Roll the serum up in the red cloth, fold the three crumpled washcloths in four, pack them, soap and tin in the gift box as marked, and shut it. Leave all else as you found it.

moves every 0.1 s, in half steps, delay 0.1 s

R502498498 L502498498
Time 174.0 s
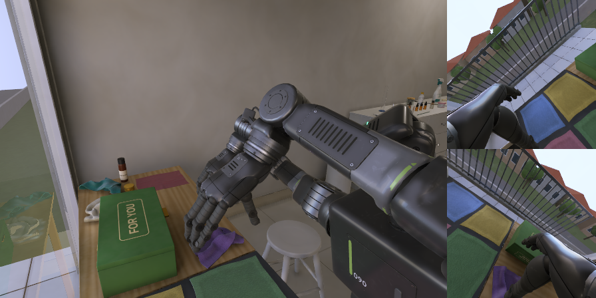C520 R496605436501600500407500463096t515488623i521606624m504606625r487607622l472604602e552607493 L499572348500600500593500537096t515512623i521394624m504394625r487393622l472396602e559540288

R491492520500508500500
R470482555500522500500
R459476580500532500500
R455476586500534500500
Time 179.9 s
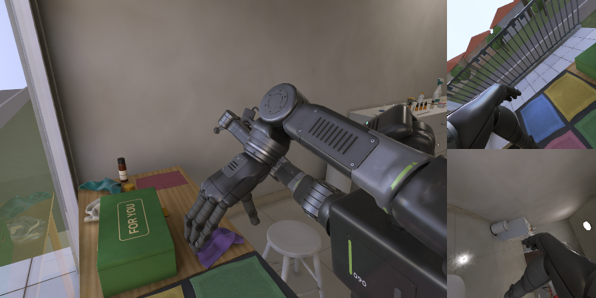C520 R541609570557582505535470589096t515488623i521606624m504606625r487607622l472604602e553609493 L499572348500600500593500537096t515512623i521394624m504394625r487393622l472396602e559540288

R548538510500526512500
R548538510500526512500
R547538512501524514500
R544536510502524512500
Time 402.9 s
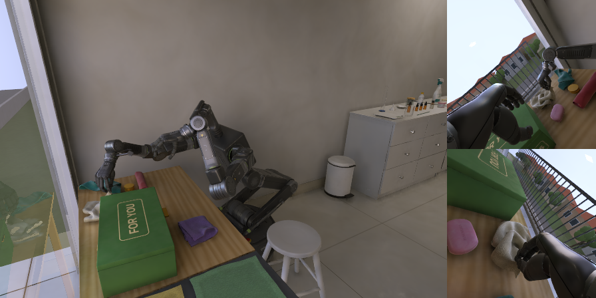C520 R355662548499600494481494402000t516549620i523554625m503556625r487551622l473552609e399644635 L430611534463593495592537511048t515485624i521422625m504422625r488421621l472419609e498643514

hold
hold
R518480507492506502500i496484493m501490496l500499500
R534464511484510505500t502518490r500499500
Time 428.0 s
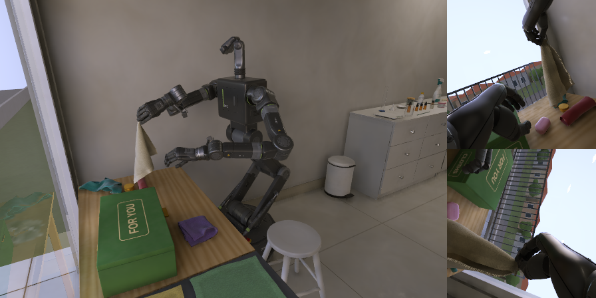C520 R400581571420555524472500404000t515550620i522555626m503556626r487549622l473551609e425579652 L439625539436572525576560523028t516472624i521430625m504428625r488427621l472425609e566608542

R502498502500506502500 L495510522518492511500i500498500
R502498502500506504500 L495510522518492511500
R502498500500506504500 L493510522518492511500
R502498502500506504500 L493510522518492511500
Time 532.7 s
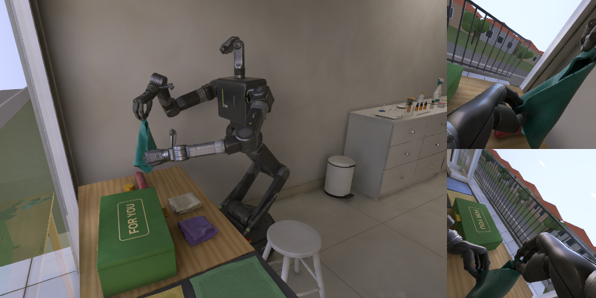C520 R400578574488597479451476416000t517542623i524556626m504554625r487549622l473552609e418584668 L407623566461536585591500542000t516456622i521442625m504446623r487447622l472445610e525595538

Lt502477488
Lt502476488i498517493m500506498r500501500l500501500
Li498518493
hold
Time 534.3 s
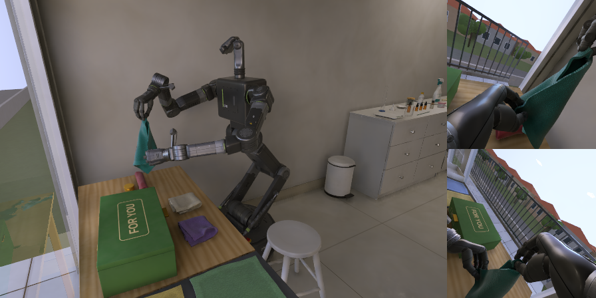C520 R401578577485597478446474420000t516542623i524556626m504554625r487549622l473552609e418586670 L409622565464542584593507536000t517456623i522442626m504446624r487449622l473447610e527594537

R509500528498516504500 L520482491478514511500
R509502526498516504500 L520482491478516511500e506486490
R507504526498516504500 L520482491478516509500e506482490
R507508528498516504500 L518480491476514509500
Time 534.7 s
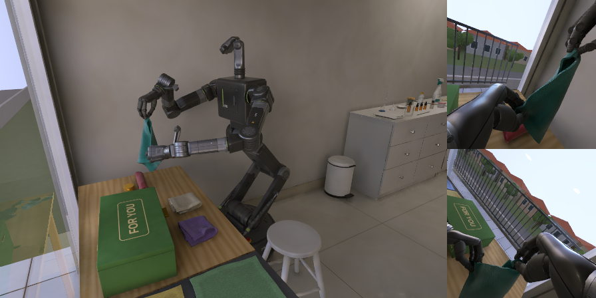C520 R403578582479595478438470428000t516542623i524556626m504554625r487549622l473552609e417588672 L413619563470553579595519524000t517456623i522442626m504446624r487449622l473447610e529592535

R507510528496516504500 L518478489476514511500
R507512528496516504500 L518478489478516511500
R505514528498516504500 L518478491478514509500
R505516526498516504500 L516478491478514509500
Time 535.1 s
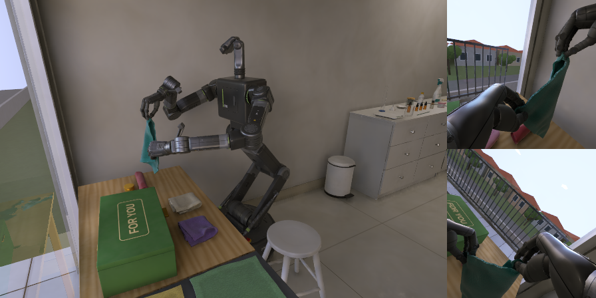C520 R404581587474594479431466436000t516543623i524556626m504554625r487549622l473552609e418592675 L417616560474563573595529510000t517456623i522442626m504446624r487449622l473447610e530589533

R507518524498516504500 L514476491478514509500
R507522524496516506500 L514476491478516509500
R505524522496516506500 L514476493476516511500
R507526520498516504500 L512476496476514511500
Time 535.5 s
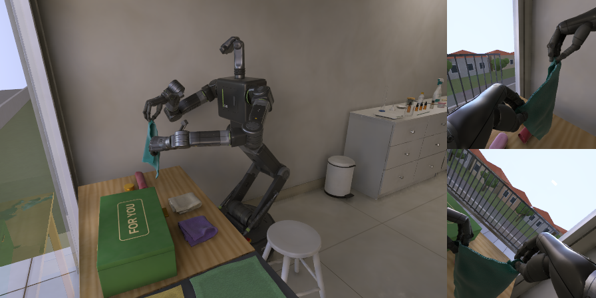C520 R405586592468593480425462446000t516543622i524556626m504555625r487549622l473552609e419596678 L420612557476573564593535494000t517456623i522442626m504447624r487449622l473447610e531586532

R507526518498516504500 L510478498478514509500
R507526516498516504500 L510480498478514509500
R505528514496516504500e506514506 L508480498478514511500
R506528512496516504500 L506480500478514511500
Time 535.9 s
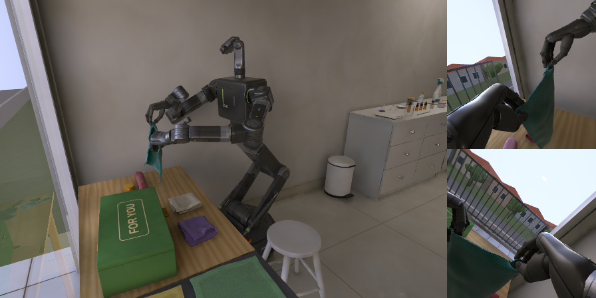C520 R405591595463591482421460454000t516543622i524556626m504555625r487549622l473552609e421599678 L422608556477580555590540480000t517456623i522442626m504447624r487449622l473447610e531584531

R504530512498516504500 L506484502478514509500
R506528510498516504500 L506486504476516509500e496480496
R506530508496516504500 L504486506476516509500
R506528506496516504500 L504488506478514509500
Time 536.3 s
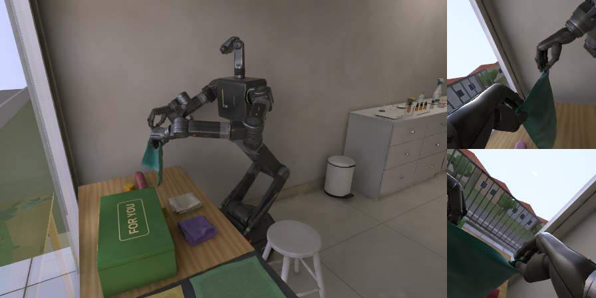C520 R406598597458590485417456466000t516543622i524556626m504555625r487549622l473552609e423604679 L423605555476587542583541462000t517456623i522442626m504447624r487449622l473447610e530579530

R504526506498516504500 L502492506478514509500
R504524506498516504500 L502496506476514511500
R504518504496516506500 L502500508476514511500
R504512504496516504500 L504506506480514509500
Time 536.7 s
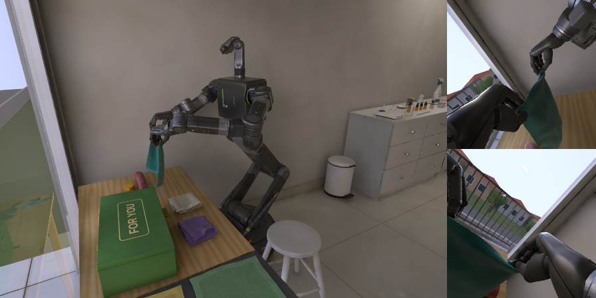C520 R407604598454588489415452477000t515543622i524556626m504555625r487549622l473552609e426607677 L424605556473592530575539447000t517456623i522442626m504447624r487449622l473447610e529578530

R502506504498510502500 L504504504488510504500
Li498519492
hold
hold
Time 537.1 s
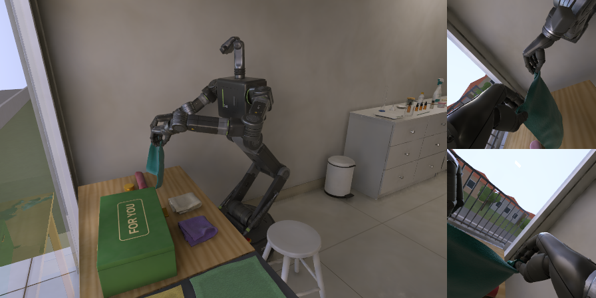C520 R407605598451587490415450483000t515543622i524556626m504555625r487549622l473552609e427607676 L424606556472593525571537440000t517456623i522442626m504447624r487449622l473447610e529578530

hold
hold
hold
hold
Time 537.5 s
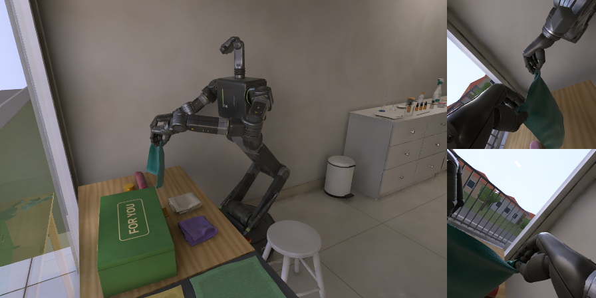C520 R407605598451587490415451483000t515543622i524556626m504555625r487549622l473552609e427607676 L424606556472593525571537440000t518456623i522442626m504447624r487449622l473447610e529578530

hold
hold
hold
L500498502498500502500
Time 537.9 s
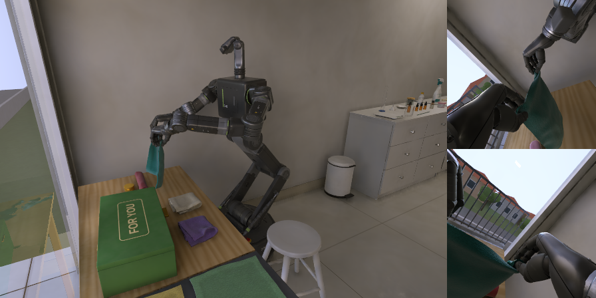C520 R407605598451587490415451483000t515543622i524556626m504555625r487549622l473552609e427607676 L424606556472593525571537440000t518456623i522442626m504447624r487449622l473447610e529578530

hold
R496500500 L496498500500498500500
R488500498500502500500 L490500498
R480502497 L482502497500498500500
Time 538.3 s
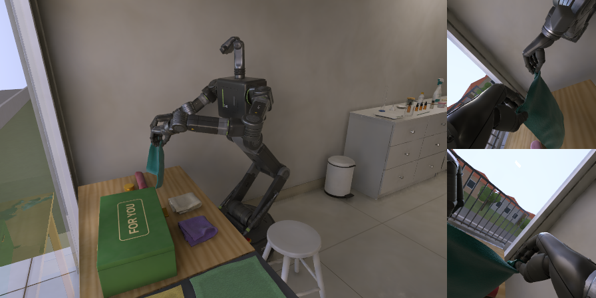C520 R407606598451587490415451483000t515543622i524556626m504555625r487549622l473552609e427607676 L423606555471593524571538441000t518456623i522442626m504447624r487449622l473447610e528579531

R478502495500502500500 L480502495500496500500
R478502495500504500500 L480500495
R480500495498504500500 L482500495498496500500
R484506497e496496500 L486506497
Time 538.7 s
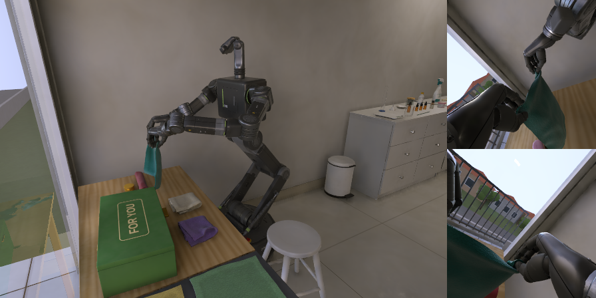C520 R402606597451587492414451485000t515543622i524556626m504555625r487549622l473552609e427607675 L419607554471593524572538442000t517456623i522442626m504447624r487449622l473447610e525579532

R492516498e498500504 L492516498
R496524500500500498500 L496524500
R498526502500500496500 L498524502
R498524502502500496500 L498524500
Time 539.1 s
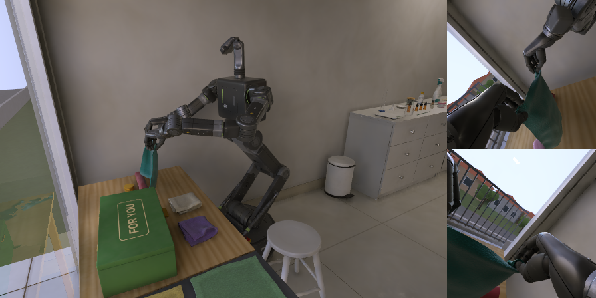C520 R400611596452587492414452486000t515543622i524556626m504555625r487549622l473552609e427608676 L417611553471593523573537443000t517456623i522442626m504447624r487449622l473447610e523581533

R498524502 L500524500
R504524504500500496500 L506526504
R514526509500500494500 L516524509498500498500e514504495
R522524511502500492500 L524524511
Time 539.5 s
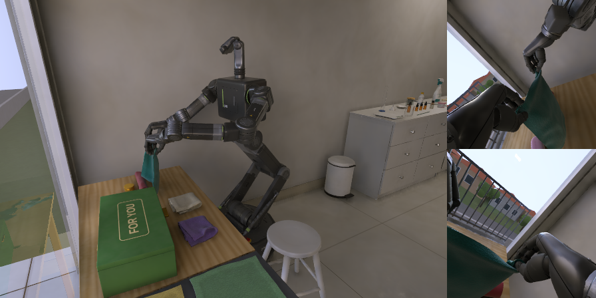C520 R400616596455589492412454485000t515543622i524556626m504555625r487549622l473552609e429610677 L417617553471593523573537443000t517456623i522442626m504447624r487449622l473447610e525583533

R527524513502500490500 L527524513496500496500
R531528515502500488500 L533532515496500494500
R539536516501500486500 L539536518496500494500
R545542518503500484500e516520511 L545540520494500492500
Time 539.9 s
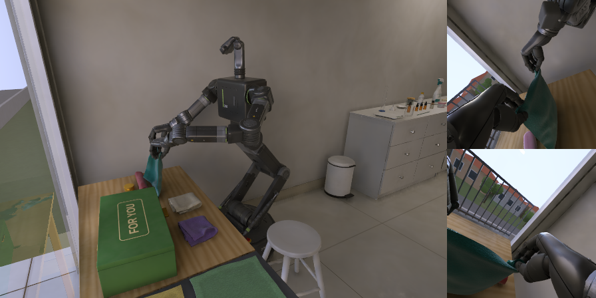C520 R406623598462592493409461485000t515543622i524556626m504555625r487549622l473552609e432615679 L424623556474594520574533442000t517456623i522442626m504447624r487449622l473447610e530585532

R547542520503500484500e516520511 L547542522494500492500
R545542520503500486500e519522513 L547542522494500492500
R545546522503500486500 L549546522494500492500
R545544520501500486500 L547544522494500492500
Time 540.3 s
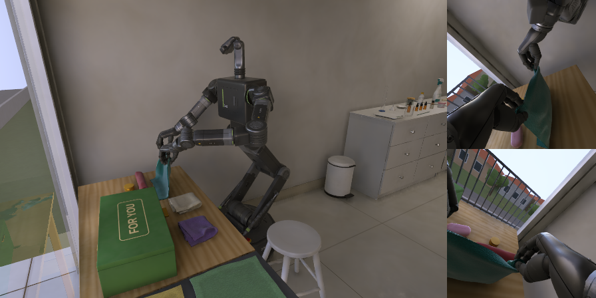C520 R417633602472596496405472484000t515543622i524556626m504555625r487549622l473552609e436619682 L434633560479596516576526440000t517456623i522442626m504447624r487449622l473447610e538586530

R547544520501500486500 L547546522494502490500
R547546520501500486500 L545544520492500490500
R545546520502500488500 L545544520492500490500e520496495
R545546520502500488500 L547546522492500490500e518496495
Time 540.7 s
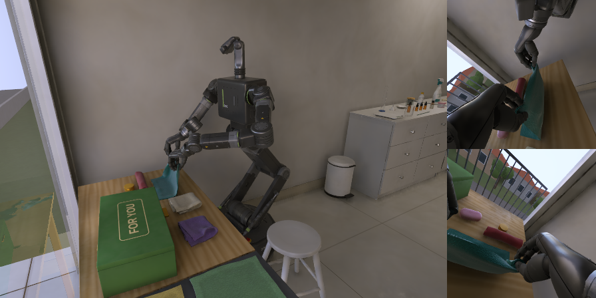C520 R427643606482598497403482484000t515543622i524556626m504555625r487549622l473552609e442625686 L444643564486598511577518439000t517456623i522442626m504447624r487449622l473447610e543587530

R545544520504500488500 L545544522494500490500
R537534517504500490500 L537534519496500492500
R518514507 L518514509
R504502504500500498500
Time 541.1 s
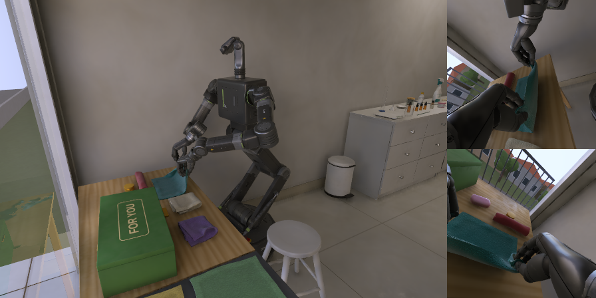C520 R435651610490599499402490483000t515543623i524556625m504555625r487549622l473552609e446629688 L453652567491599507578511439000t517456623i522442626m504447624r487449622l473447610e546587529

hold
hold
hold
hold
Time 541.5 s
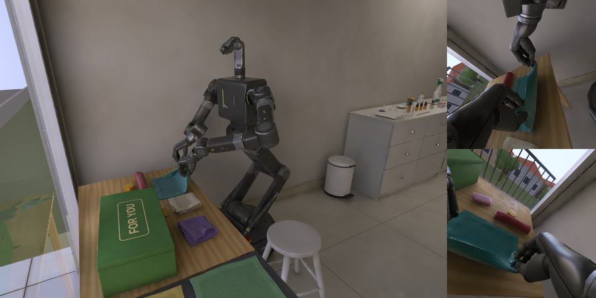C520 R435651610490599499402490483000t515543623i524556625m504555625r487549622l473552609e446629688 L452652567492599507578511439000t517456623i522442626m504447624r487449622l473447610e546587529

R498498502e494494500 L498498502498500500500
hold
hold
R500500502
hold
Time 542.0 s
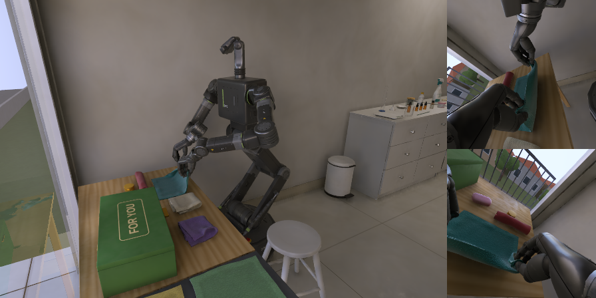C520 R435652610490599499402490483000t515543623i524556625m504555625r487549622l473552609e445628688 L452652567492599506578511439000t517456623i522442626m504447624r487449622l473447610e546587529

R498498500 L498496500
R488498496498502502500 L490496496502500502500
R478498493498502504500 L480496491502498504500
R472498491498502506500 L474498489504496504500
R472498489498504506500 L474498489504496504500
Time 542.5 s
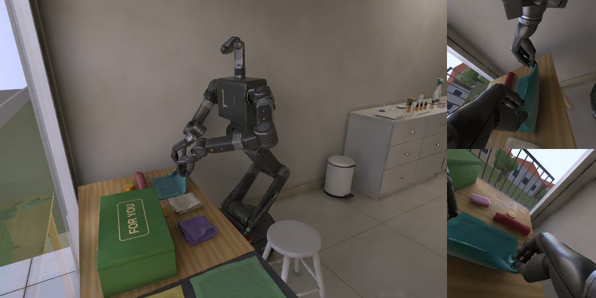C520 R432652608488599498402488484000t515543623i524556625m504555625r487549622l473552609e444627688 L449652566490599508579513440000t517456623i522442626m504447624r487449622l473447610e544588530

R472498489498504506500 L474498489502498506500
R472498489498502506500 L476498489502498506500
R470502489500502504500 L474504489502496504500
R470506489500504502500 L470508489500496502500
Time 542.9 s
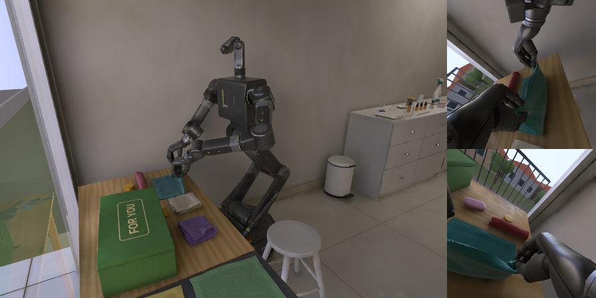C520 R425652606484599498402484487000t515543622i524556625m504555625r487549622l473552609e443626686 L444652563486599510579517442000t517456623i522442626m504447624r487449622l473447610e541590531

R468508489 L467512487500496500500
R468508489500504500500e490490492 L467512487
R468508489e488490490 L468512489498496500500
R470510489500504500500e492492490 L470512489
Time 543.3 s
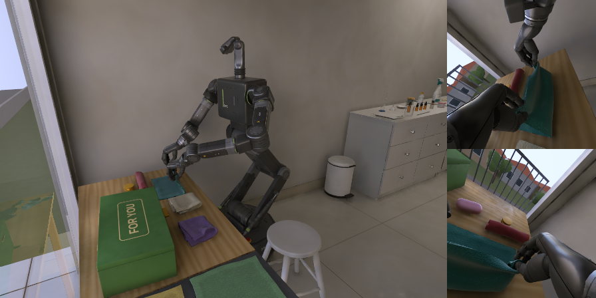C520 R418654603483599499402483490000t515543622i524556625m504555625r487549622l473552609e441624683 L436655560486598510581518444000t517456623i522442626m504447624r487449622l473447610e535593534

R476512493 L476514491
R482512495498504500500 L482516495498498500500
R484514495500504498500 L486520497498498498500
R484514495500504498500 L486522495
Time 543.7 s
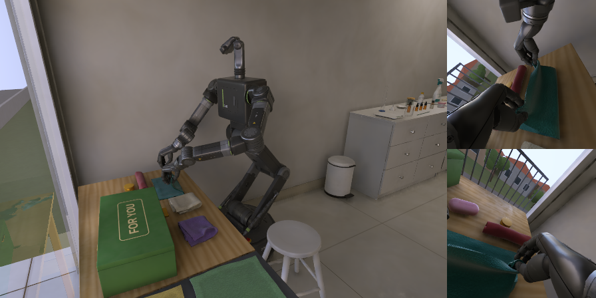C520 R413657601484599499402484492000t515543622i524556625m504555625r487549622l473552609e441624682 L431659558486599509582517445000t517456623i522442626m504447624r487449622l473447610e530595536

R484514495500506498500 L486522495498498498500
R484516495500506498500 L486522497498498498500
R484514495500504498500 L484520495498498498500
R484512495498504498500 L484518495
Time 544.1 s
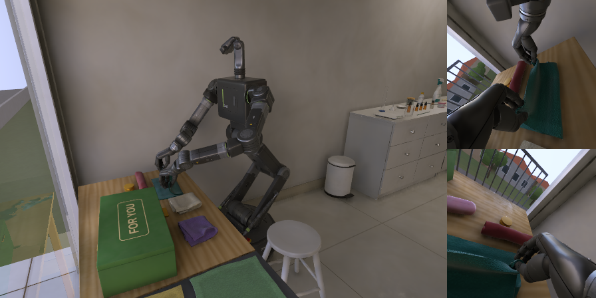C520 R410661599485599500401486496000t515543622i524556625m504555625r487549622l473552609e442623679 L428664557488599508583515446000t517456623i522442626m504447624r487449622l473447610e526598539

R490506498 L490510496
hold
R502498502500500500500 L502496502498500500500
R502498502
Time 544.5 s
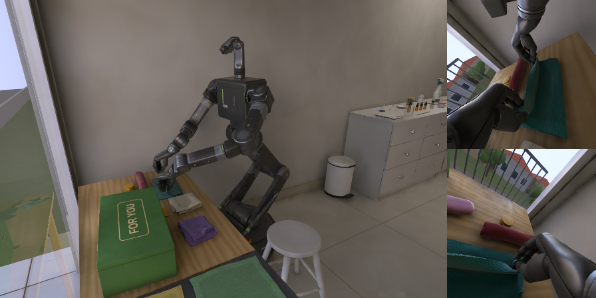C520 R408662598486599499401486497000t515543622i524556625m504555625r487549622l473552609e442623679 L426666556488599508583514446000t517456623i522442626m504447624r487449622l473447610e524599540

hold
hold
R502496504 L502496502
R514486507500498502500 L514482507e514486487
R527476513500496502500 L527468513502502502500e529478477
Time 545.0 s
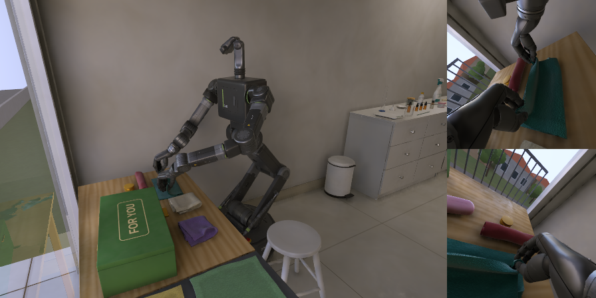C520 R408662598486599500401486497000t515543622i524556625m504555625r487549622l473552609e442624679 L427666556488599507583514446000t517456623i522442626m504447624r487449622l473447610e525597539

R535470517500494502500 L535460515
R537472517500494502500 L535462517502502502500
R535472517500494504500 L533460515502502504500
R535474517500494504500 L535464517
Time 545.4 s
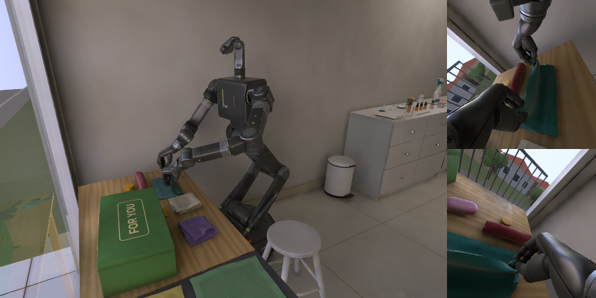C520 R416656601484599499401484493000t515543622i524556625m504555625r487549622l473552609e442625683 L433658559486599509582516445000t517456623i522442626m504447624r487449622l473447610e534593534

R545478520500494500500e501504514 L543472520
R555486524500494496500e505506516 L553482524498500496500
R559490528502494494500 L559486526
R557494528502496494500 L559490528498500494500
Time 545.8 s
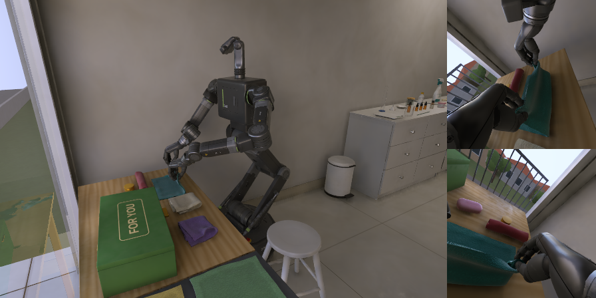C520 R426652606485599498402485489000t515543622i524556625m504555625r487549622l473552609e444626686 L443653563487599508582516445000t517456623i522442626m504447624r487449622l473447610e543589530

R555508524502496492500 L557506528496500492500
R551524522502496490500 L553524526494498490500
R551532524502496488500 L553532524494496490500
R547532522502496488500e519514523 L549532522496496490500
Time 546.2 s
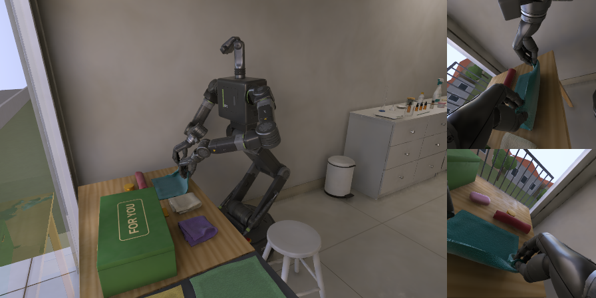C520 R437655610491600499402491485000t515543623i524556625m504555625r487549622l473552609e449630690 L456656568492600505583509445000t517456623i522442626m504447624r487449622l473447610e550587529

R539530518502496492500e513510520 L539530518496496492500
R527528515502496494500 L531530515496496494500
R520526511500496494500 L522528511498496496500
R520524511500496494500 L522528509498498496500
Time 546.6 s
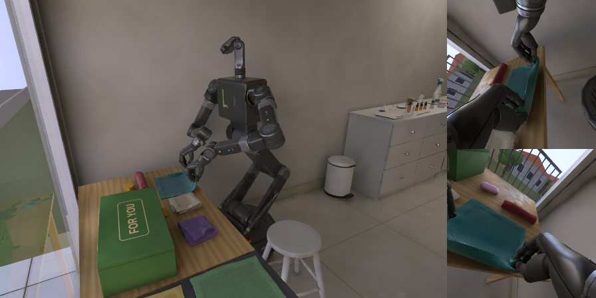C520 R445662614497600500402497482000t515543623i524556625m504555625r487549622l473552609e451632694 L464662571497600502585504448000t517456623i522442626m504447624r487449622l473447610e553589530

R520524511502496496500 L522528509496498494500
R518522509502498496500 L520524509
R510514508 L512514508498498498500
hold
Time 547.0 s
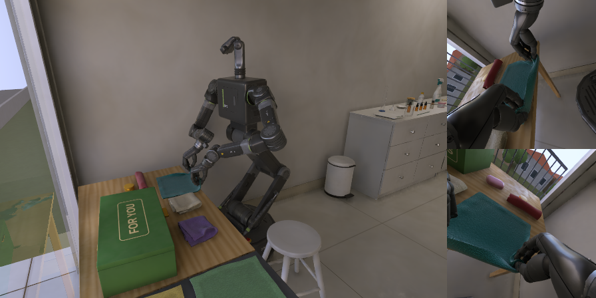C520 R450667616500600500402500480000t515543623i524556625m504555625r487549622l473552609e454633696 L468668573500600500586500449000t517456623i522442626m504447624r487449622l473447610e555591531

R500498502
hold
Rt503525488
Rt502518492i496488495m501495497r500503500l499502500
Rt500504499i497496498m500500499r500507500l500505500
Rt500493501i498502499m500504500r500507500l499509500
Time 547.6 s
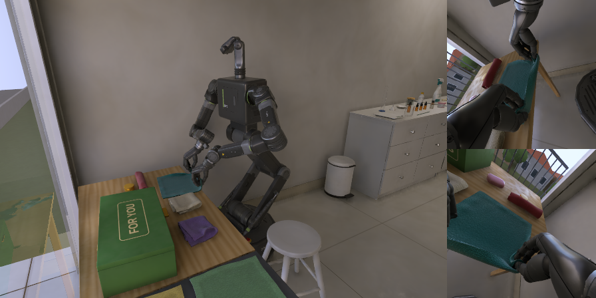C520 R450667616500600500402500480000t515543623i524556626m504555625r487550622l473552609e454633696 L468668573500600500586500450000t517456623i522442626m504447624r487449622l473447610e555591531

Rt500491502i498503500r500507500l500505500
Rt500491502i498502500m500503501r500505500l500505500
Rt499492501i498503500m500503500r500505500l500504500
Rt500493500i500505500m500506500r500507500l500507500
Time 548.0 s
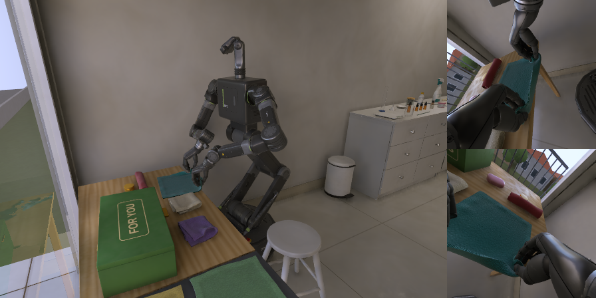C520 R450667616500600500402500480010t515534625i521559625m504559625r487559622l472560609e454633696 L468668573500600500586500450000t517456623i522442626m504447624r487449622l473447610e555591531

Rt500496500m500505500 L500500502
hold
Rt500499500i500502500m500502500r500502500l500503500
Rt500495500i500506500m500505500r500505500l500506500
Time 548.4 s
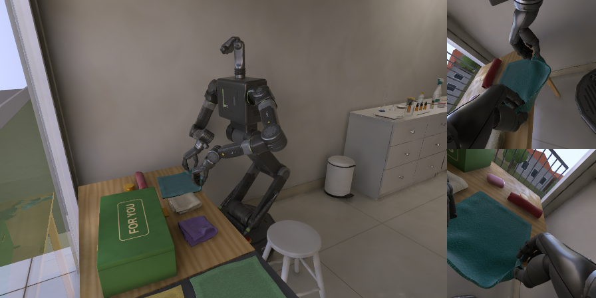C520 R450667616500600500402500480020t515529625i521564625m504564625r487565622l472566609e454633696 L469669573500600500586500450000t517456623i522442626m504447624r487449622l473447610e555592531

Ri500505500
hold
Rt500499500
hold
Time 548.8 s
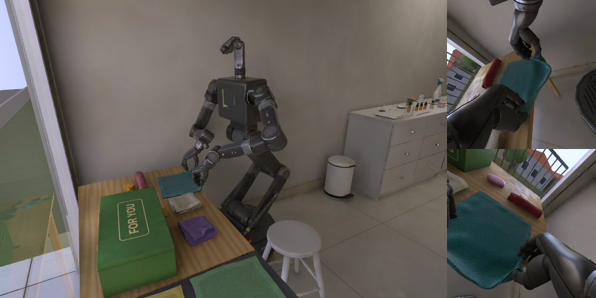C520 R450667616500600500402500480030t515524625i521569625m504569625r487570622l472572609e454633696 L469669573500600500586500450000t517456623i522442626m504447624r487449622l473447610e555592531

Rt500498500i500502500m500502500r500502500l500502500
Rt500495500i500505500m500505500r500505500l500505500
hold
hold
hold
